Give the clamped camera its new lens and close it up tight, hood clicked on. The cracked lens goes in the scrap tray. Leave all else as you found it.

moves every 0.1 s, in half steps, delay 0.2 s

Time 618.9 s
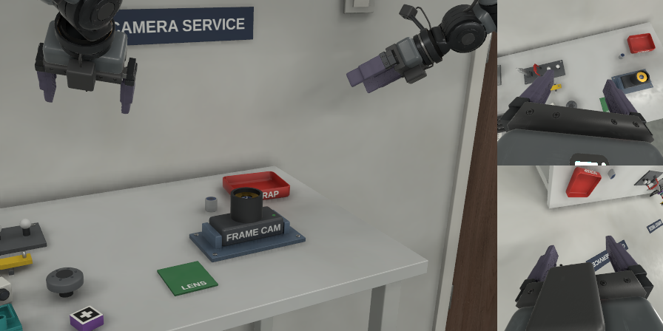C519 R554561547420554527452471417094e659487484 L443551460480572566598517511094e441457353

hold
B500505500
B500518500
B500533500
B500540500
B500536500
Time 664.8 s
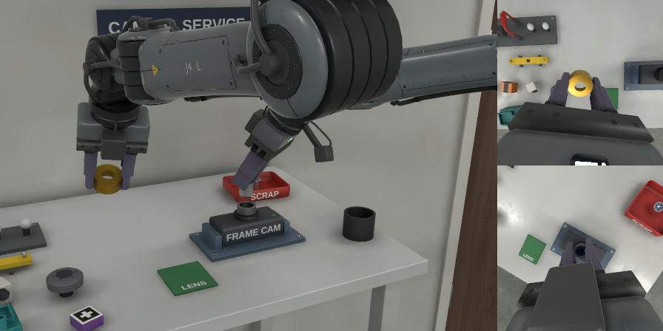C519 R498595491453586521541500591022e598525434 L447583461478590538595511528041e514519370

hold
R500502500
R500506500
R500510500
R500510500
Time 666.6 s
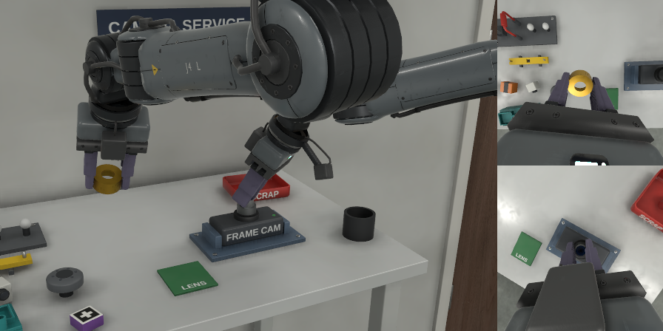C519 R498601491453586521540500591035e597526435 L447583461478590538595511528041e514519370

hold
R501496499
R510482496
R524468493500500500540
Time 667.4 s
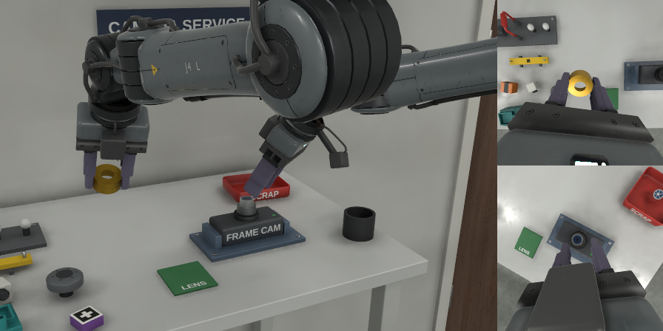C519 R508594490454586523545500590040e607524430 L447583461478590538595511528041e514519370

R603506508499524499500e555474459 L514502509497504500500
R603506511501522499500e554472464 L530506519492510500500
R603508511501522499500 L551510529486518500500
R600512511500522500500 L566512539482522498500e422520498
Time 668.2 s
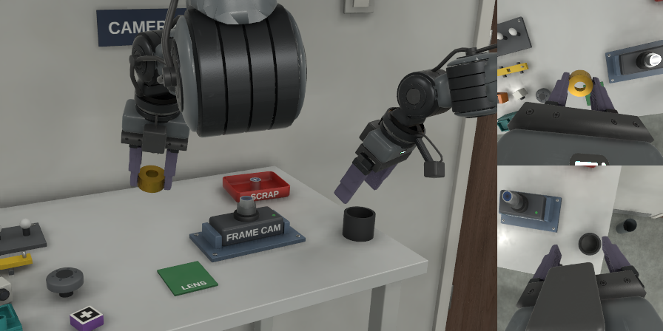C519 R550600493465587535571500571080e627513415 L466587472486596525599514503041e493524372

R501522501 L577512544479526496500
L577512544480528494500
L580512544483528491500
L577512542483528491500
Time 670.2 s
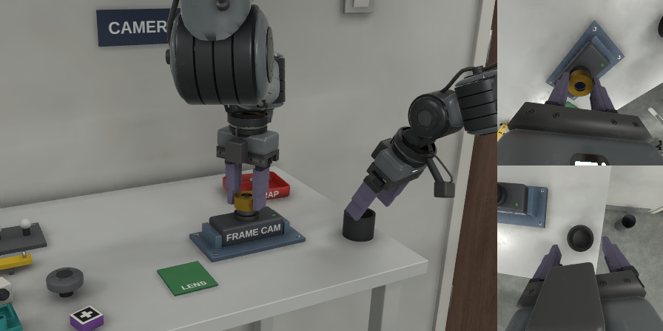C519 R553605493465587536572500570080e627514416 L499604490500600500573500432041e492526404

L501500501500610500500
L501500501500610500500
L501500501500610500500e469498511
L501500501500608500500
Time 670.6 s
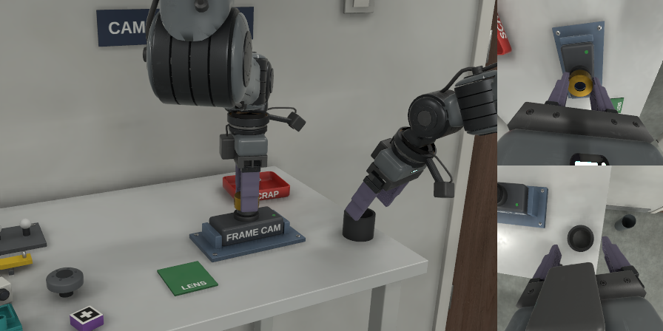C519 R553605493465587536572500570080e627514416 L499604490500600500498500400041e486526404

L501500501500608500500
L501500501500610500500
L501500501500610500500
L503500503500610500500e463488536
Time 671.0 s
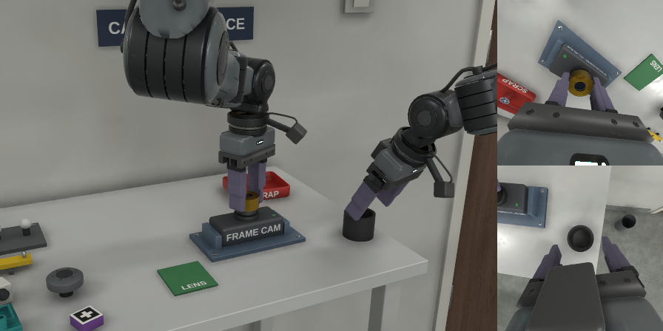C519 R553605494465587536572500570080e627514416 L499604491500600500424500435041e480525407

L503502503500608500500
L504502501500608500500
L504502501500610500500
L503502500500610500500
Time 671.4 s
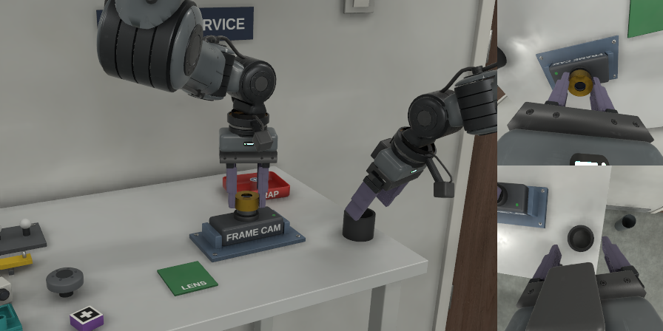C519 R553605493465587536572500570080e627514416 L499604491500600500401500512041e472522415

L503502500500608500500
L503502500500608500500
L503502500500610500500
L503502500500610500500
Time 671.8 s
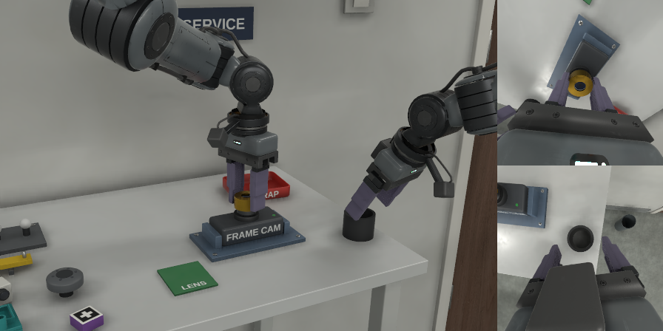C519 R553605494465587536572500570080e627514416 L500604491500600500442500582041e463517424

L503502500500608500500
L503502500500608500500
L503502500500610500500
L503502500500610500500
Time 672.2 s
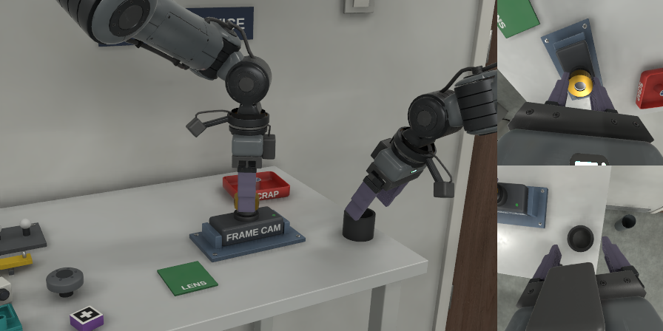C519 R553605494465587536572500570080e627514416 L500604490500600500522500597041e457510433

L503502500500610500500
L503502500500608500500
L503502500500608500500
L503502500500610500500
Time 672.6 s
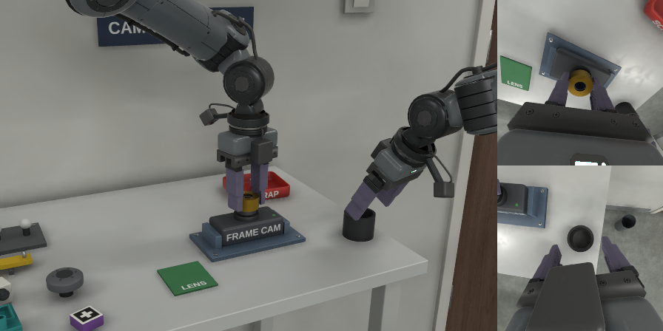C519 R553605494465587536572500570080e627514416 L500604490500600500582500557041e454505438

L503502500500610500500
L501502501500610500500
L501502501500610500500
L501502501500602500500
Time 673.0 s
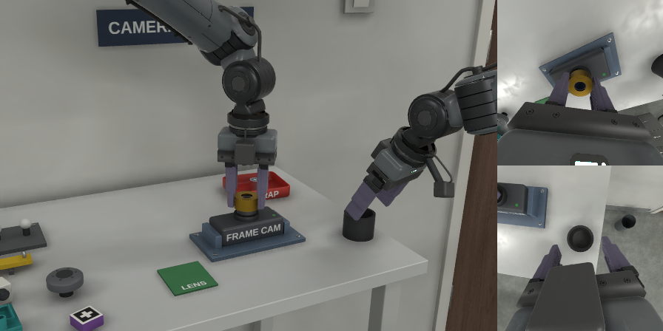C519 R553605494465587536572500570080e627514416 L499604490500600500595500468041e452496447

L501502501500562500500
L501502501500522500500
hold
hold
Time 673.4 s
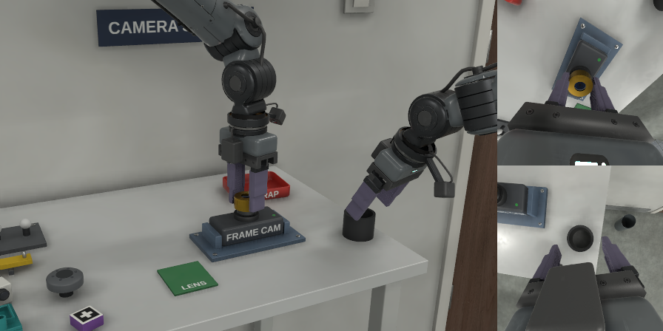C519 R553605494465587536572500570080e627514416 L499604490500600500568500426041e452492452

L500500500500500500500
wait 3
L500500500500498500512
hold
L500500500500500500500
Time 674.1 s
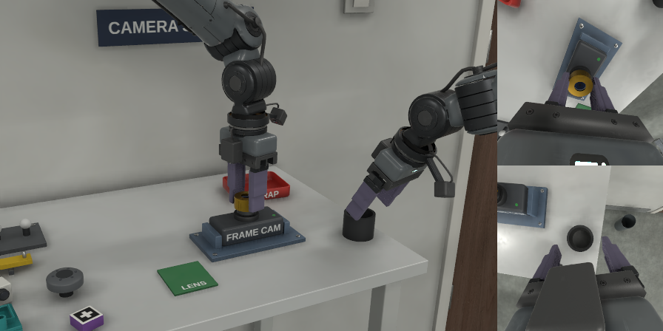C519 R553605494465587536572500570080e627514416 L499604490500600500567500426041e452492451

hold
hold
hold
L500500500500496500500
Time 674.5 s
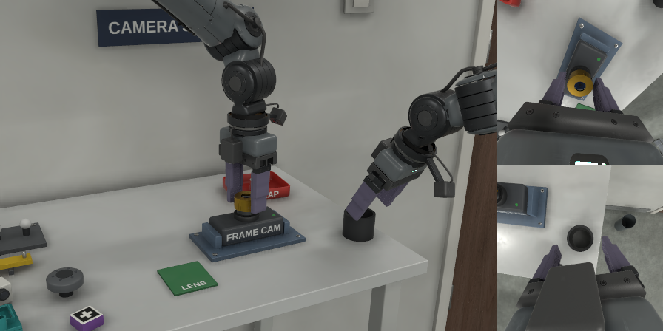C519 R553605494465587536572500570080e627514416 L499604490500600500567500426053e452492451

L501500501500460500500
L501502501500416500500
L501502499500396500500
L500500497500392500500
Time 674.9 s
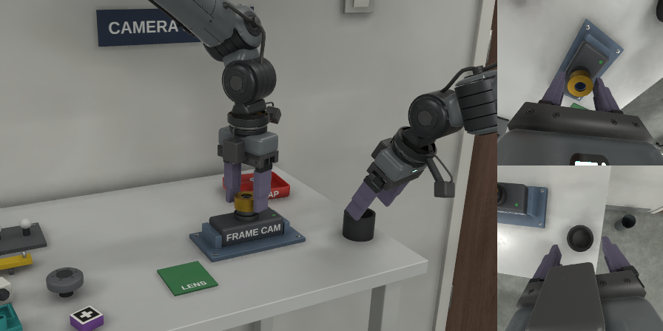C519 R553605494465587536572500570080e627514416 L500604491500600500587500451053e452495449

L500500500500390500500
L500500500500390500500
L501500501500390500500
L500502500500390500500
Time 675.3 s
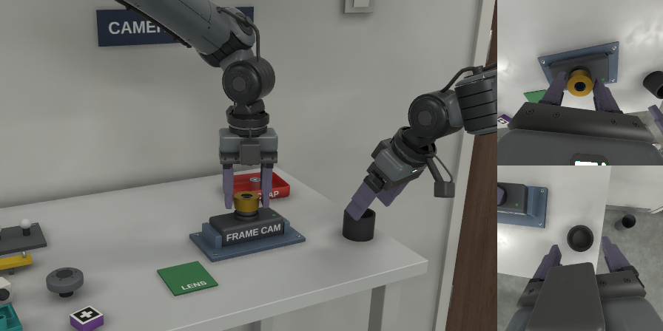C519 R553605494465587536572500570080e627514416 L500604491500600500595500531053e453502442

L500502500500390500500
L499500499500390500500
L500500500500392500500
L500500500499392501500
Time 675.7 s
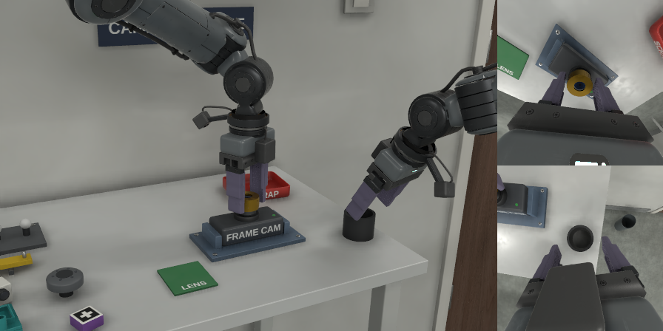C519 R553605494465587536572500570080e627514416 L500604491501600500549500587053e455507436

L500500500499390501500
L501500501501390501500
L501500501501392501500
L500500500500392500500
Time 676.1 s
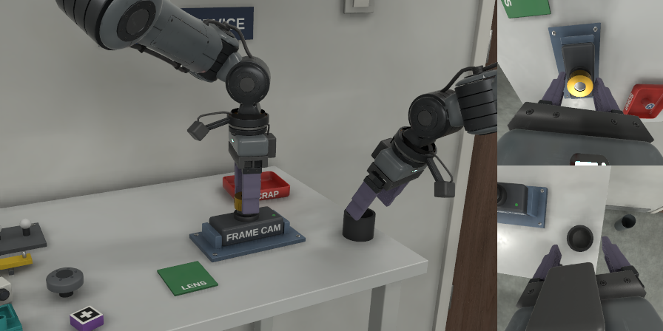C519 R553605494465587536572500570080e627514416 L499604491500600500459500591053e461515427

L500500500500390500500
L501500499500390500500
L503500500500392500500
L500500500501392501500
